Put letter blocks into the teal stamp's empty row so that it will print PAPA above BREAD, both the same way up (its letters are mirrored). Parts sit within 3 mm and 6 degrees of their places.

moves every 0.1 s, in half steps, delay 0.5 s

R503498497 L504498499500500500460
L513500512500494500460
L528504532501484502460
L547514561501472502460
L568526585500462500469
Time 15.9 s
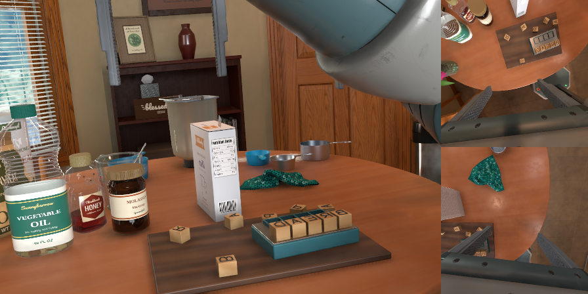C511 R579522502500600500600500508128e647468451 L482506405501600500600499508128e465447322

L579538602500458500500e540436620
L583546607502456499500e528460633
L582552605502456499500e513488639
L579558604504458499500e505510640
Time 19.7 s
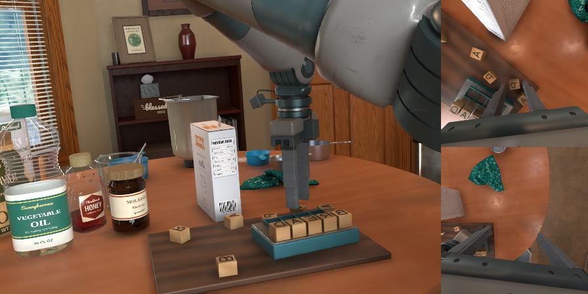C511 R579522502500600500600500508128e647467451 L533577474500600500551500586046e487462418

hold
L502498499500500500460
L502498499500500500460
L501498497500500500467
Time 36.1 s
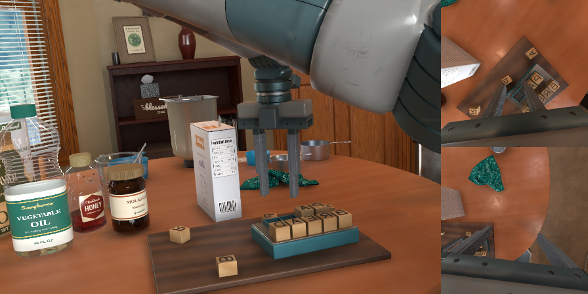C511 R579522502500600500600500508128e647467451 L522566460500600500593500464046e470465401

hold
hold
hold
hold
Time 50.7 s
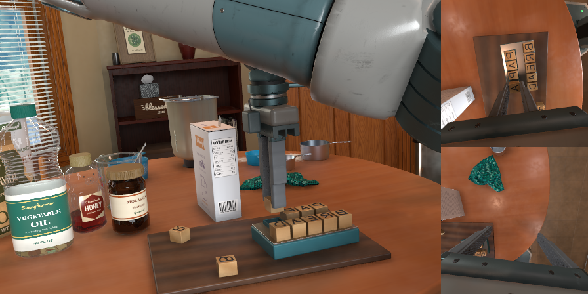C511 R579522502500600500600500508128e647467451 L518566447500600500530500404028e461471391

L503524497e511490513
L501518497e511488511
L502510499
L502506499
hold
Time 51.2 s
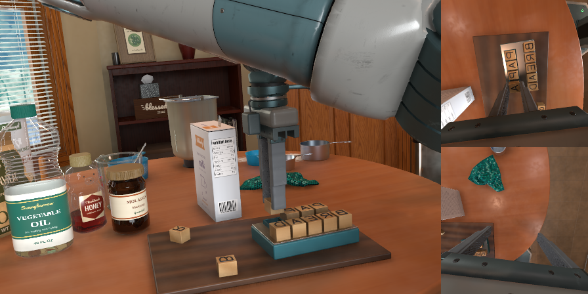C511 R579522502500600500600500508128e647467451 L518567447500600500530500404028e461472391

hold
hold
hold
L501498497
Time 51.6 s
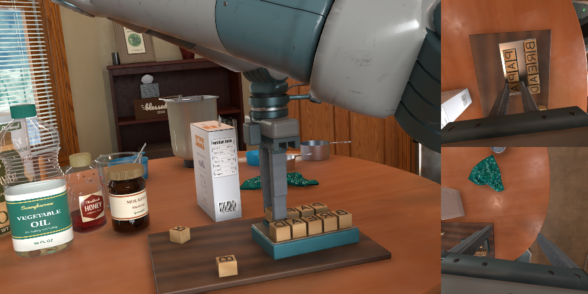C511 R579522502500600500600500508128e647467451 L518571447500600500530500404028e462470393

L501500497
L501502497
L502502499
L502502499
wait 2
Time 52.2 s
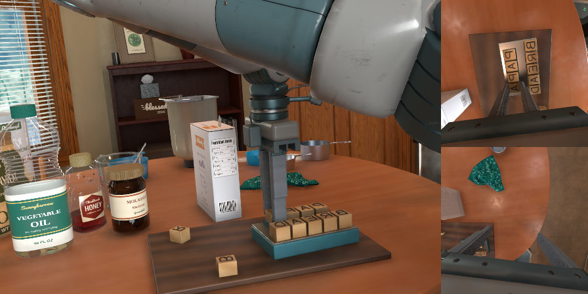C511 R579522502500600500600500508128e647467451 L518572447500600500530500404028e462470393

hold
hold
hold
L504500499
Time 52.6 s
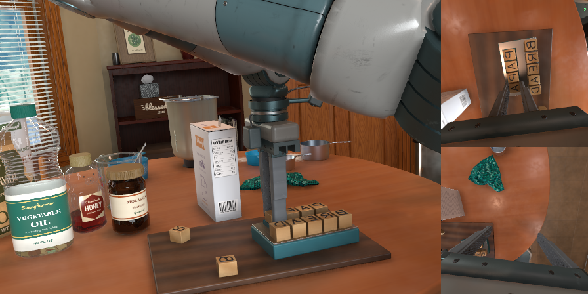C511 R579522502500600500600500508128e647467451 L518573447500600500530500404028e462470393

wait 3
L504498499500500500518
L504494499
L501476497
L501448497
L502414495
L507390491
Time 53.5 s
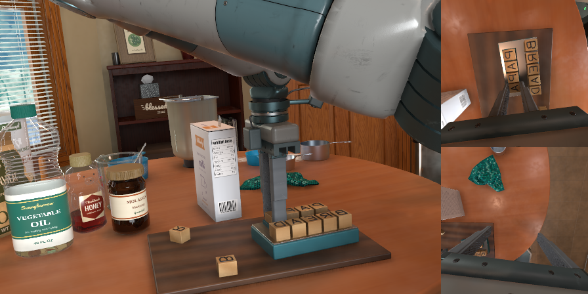C511 R579522502500600500600500508128e647467451 L518573447500600500530500404028e463470394

L511382485e504460466
L516386481e505462470
L516410481
L515436483
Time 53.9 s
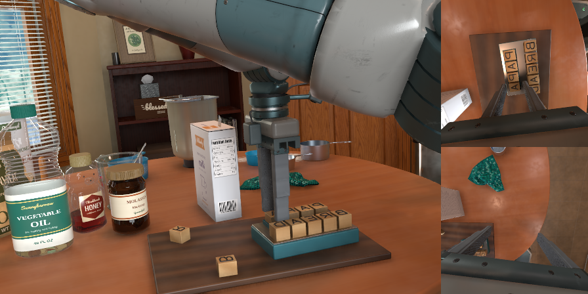C511 R579522502500600500600500508128e647467451 L518570447500600500529500404046e463469392

L510468487
L506486493
hold
hold
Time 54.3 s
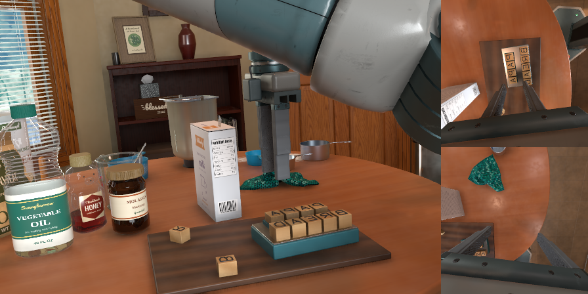C511 R579522502500600500600500508128e647468451 L520548445500600501530501404046e463460384

hold
hold
hold
hold
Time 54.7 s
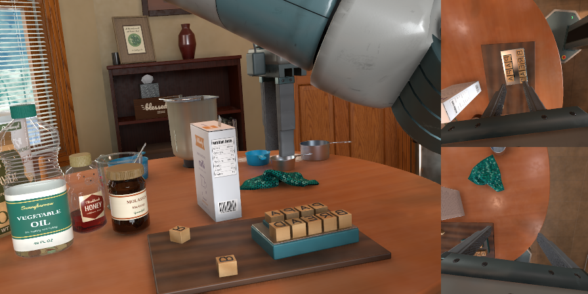C511 R579522502500600500600500508128e647468451 L522542443500600500529500404046e464458383

hold
hold
hold
hold
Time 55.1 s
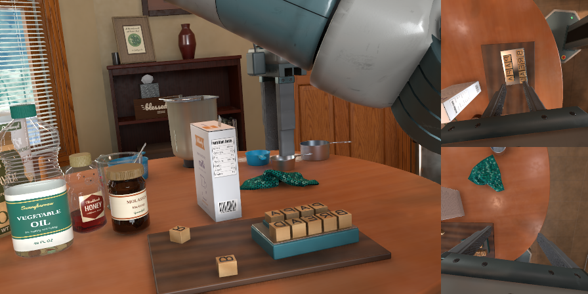C511 R579522502500600500600500508128e647468451 L522542443500600500529500404046e464458383

hold
hold
hold
hold
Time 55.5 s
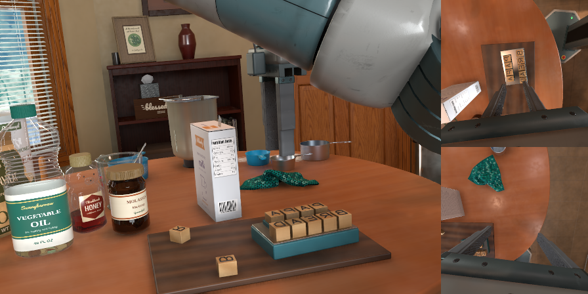C511 R579522502500600500600500508128e647468451 L522542443500600500529500404046e464458383

done
